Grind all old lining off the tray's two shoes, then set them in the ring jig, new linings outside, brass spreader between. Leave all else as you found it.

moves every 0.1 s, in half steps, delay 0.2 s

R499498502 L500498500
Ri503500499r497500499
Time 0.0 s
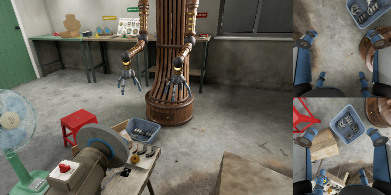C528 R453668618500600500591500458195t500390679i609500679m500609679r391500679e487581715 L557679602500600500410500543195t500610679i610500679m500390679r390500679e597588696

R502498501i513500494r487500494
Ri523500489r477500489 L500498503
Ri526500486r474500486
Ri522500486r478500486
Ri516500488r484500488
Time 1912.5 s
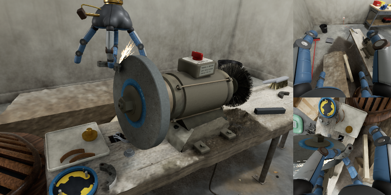C526 R475554414494599488498511599014t500481678i616500676m499515677r384500677e454474324 L391447544584550522553434447195t500610679i610500679m500390679r390500679e266480485

Rt500519488m501477485
hold
hold
hold
R494502498502500498500
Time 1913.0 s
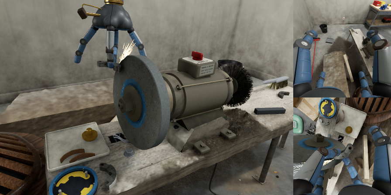C526 R475554414494599488497512599014t500481678i616500676m499515677r384500677e454474324 L391447544584550522553434447195t500610679i610500679m500390679r390500679e266480485

R488500497504500494500m502478486
R482492503
R483484511
R489488511
hold
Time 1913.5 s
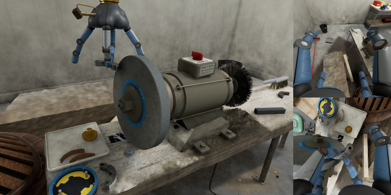C526 R472552414496599490497510599014t500482678i616500676m500515677r384500677e453474322 L391447544584550522553434447195t500610679i610500679m500390679r390500679e266480485

hold
hold
hold
hold
hold
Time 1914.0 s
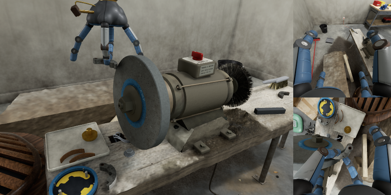C526 R472552415496599489497510599014t500482678i616500676m500515677r384500677e453474323 L391447544584550522553434447195t500610679i610500679m500390679r390500679e266480485

hold
R484466507
R469436508500496500500
R458436497506474498500e517468461
R455452483510450497500
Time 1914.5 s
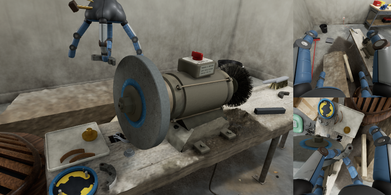C526 R467543415497599490494509599014t500482678i616500676m500515677r384500677e453474322 L391447544584550522553434447195t500610679i610500679m500390679r390500679e266480485

R456466473512436495500
R456478471512430493500
R456482469509426491500e511436427
R458482473509432491500e469464428
R473488484506460496500e462486449
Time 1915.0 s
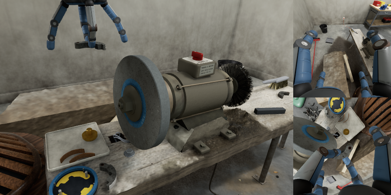C526 R457535409506600501442503581014t500482678i616500676m500515677r384500677e460458307 L391447544584550522553434447195t500610679i610500679m500390679r390500679e266480485

Re480492475
R500502502498498500500
hold
hold
hold
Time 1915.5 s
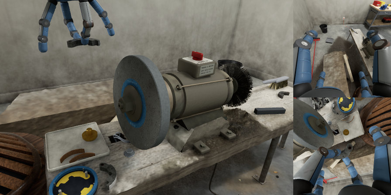C526 R453534406508600505428503569014t500482678i616500676m500515677r384500677e456457302 L391447544584550522553434447195t500610679i610500679m500390679r390500679e266480485

hold
hold
hold
hold
hold
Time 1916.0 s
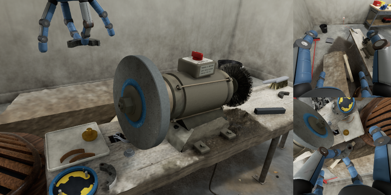C526 R453534406508600505428503569014t500482678i616500676m500515677r384500677e456458302 L391447544584550522553434447195t500610679i610500679m500390679r390500679e266480485

hold
hold
hold
hold
Rt500520488
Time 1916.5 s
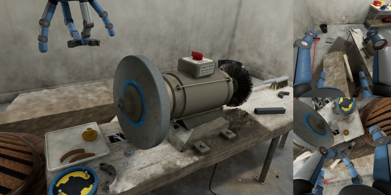C526 R453534406508600505428503569014t500482678i616500676m500515677r384500677e456458302 L391447544584550522553434447195t500610679i610500679m500390679r390500679e266480485

hold
hold
hold
hold
hold
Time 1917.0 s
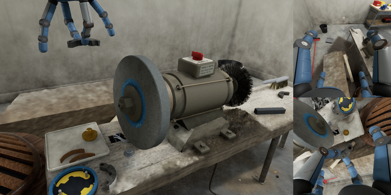C526 R453534406508600505428503569014t500482678i616500676m500515677r384500677e456458302 L391447544584550522553434447195t500610679i610500679m500390679r390500679e266480485

hold
hold
hold
hold
hold
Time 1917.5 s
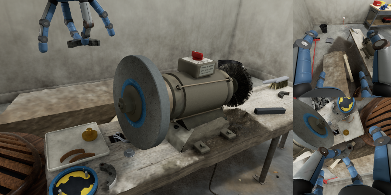C526 R453534406508600505428503569014t500482678i616500676m500515677r384500677e456458302 L391447544584550522553434447195t500610679i610500679m500390679r390500679e266480485

hold
hold
hold
hold
hold
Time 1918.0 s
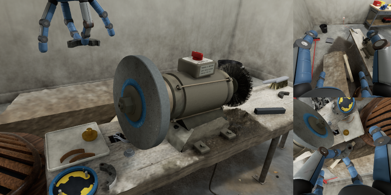C526 R453534406508600505428503569014t500482678i616500676m500515677r384500677e456458302 L391447544584550522553434447195t500610679i610500679m500390679r390500679e266480485

hold
hold
hold
hold
Rm502478486
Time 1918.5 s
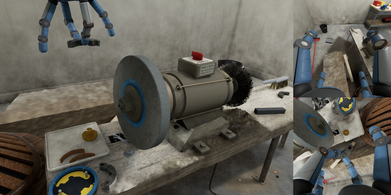C526 R453534406508600505428503569014t500482678i616500676m500515677r384500677e456458302 L391447544584550522553434447195t500610679i610500679m500390679r390500679e266480485

hold
hold
hold
hold
Rm499478487
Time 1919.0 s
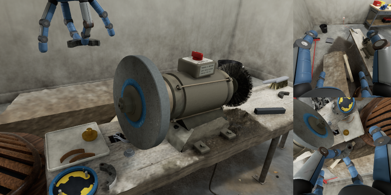C526 R453534406508600505428503569013t500482678i616500676m502515677r384500677e456458302 L391447544584550522553434447195t500610679i610500679m500390679r390500679e266480485

hold
hold
Rm498477485
hold
hold
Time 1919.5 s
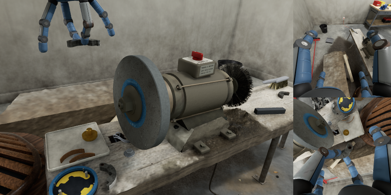C526 R453534406508600505428503569013t500483678i616500676m503516677r384500677e456458302 L391447544584550522553434447195t500610679i610500679m500390679r390500679e266480485

hold
Rm497477485
hold
hold
hold
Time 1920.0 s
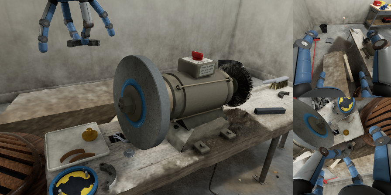C526 R453534406508600505428503569013t500483678i616500676m502516677r384500677e456458302 L391447544584550522553434447195t500610679i610500679m500390679r390500679e266480485

hold
hold
hold
Rm496477485
hold
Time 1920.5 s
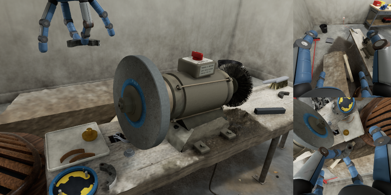C526 R453534406508600505428503569013t500483678i616500676m502516677r384500677e456458302 L391447544584550522553434447195t500610679i610500679m500390679r390500679e266480485

hold
hold
hold
hold
hold
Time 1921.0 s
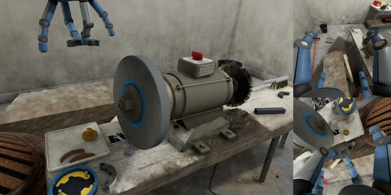C526 R453534406508600505428503569013t500483678i616500676m500516677r384500677e456458302 L391447544584550522553434447195t500610679i610500679m500390679r390500679e266480485

hold
hold
hold
hold
hold
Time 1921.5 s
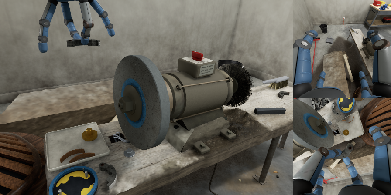C526 R453534406508600505428503569013t500483678i616500676m500516677r384500677e456458302 L391447544584550522553434447195t500610679i610500679m500390679r390500679e266480485

hold
hold
hold
hold
hold
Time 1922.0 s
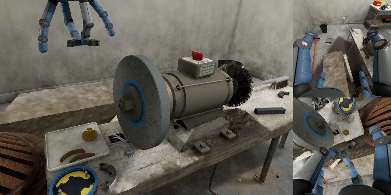C526 R453534406508600505428503569013t500483678i616500676m500516677r384500677e456458302 L391447544584550522553434447195t500610679i610500679m500390679r390500679e266480485

hold
hold
hold
hold
hold
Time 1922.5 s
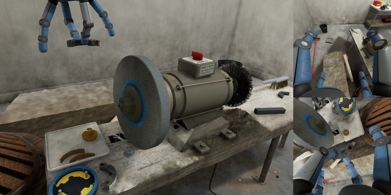C526 R453534406508600505428503569013t500483678i616500676m500516677r384500677e456458302 L391447544584550522553434447195t500610679i610500679m500390679r390500679e266480485

hold
hold
hold
hold
hold
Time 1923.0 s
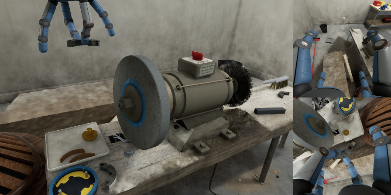C526 R453534406508600505428503569013t500483678i616500676m500516677r384500677e456458302 L391447544584550522553434447195t500610679i610500679m500390679r390500679e266480485

hold
hold
hold
hold
Rt500517489m498476484
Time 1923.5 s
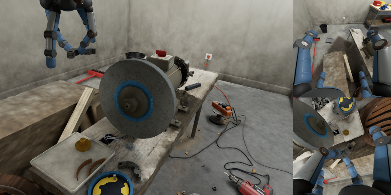C527 R447531389504600508402503519013t500483678i616500676m500516677r384500677e506455303 L320445471559550564573434484195t500610679i610500679m500390679r390500679e247478353

hold
R501500507500502500500
R524494536490524501500
R553486570478550506500
R570484588473558508500
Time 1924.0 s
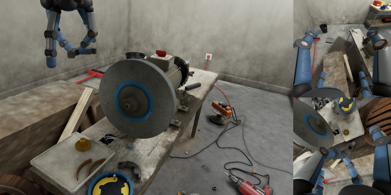C527 R451530393504600503405503531013t500483678i616500676m500516677r384500677e504458304 L320445471559550564573434484195t500610679i610500679m500390679r390500679e247478353

R579488589474552506500e478536577
R585496578479528505500e530484575
R591502568488502505500e555452562
R596504562493488505500e549450547
R595506559494484506500e536458542
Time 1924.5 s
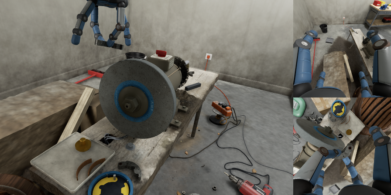C527 R471529412495599484417505556013t500483678i616500676m500516677r384500677e504461326 L320445471558550564573434484195t500610679i610500679m500390679r390500679e247478353

R595508559495484509500
R594510558495484509500e520472547
R581518549497486505500e509484542
R558526536498490504500
R531532522499494502500
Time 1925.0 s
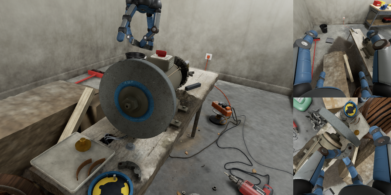C527 R496531427489597476410501543013t500483678i616500676m500516677r384500677e510453341 L320445471558550564573434484195t500610679i610500679m500390679r390500679e247478353

R508532514
R497522519
R497510526
R502502530
R506500531
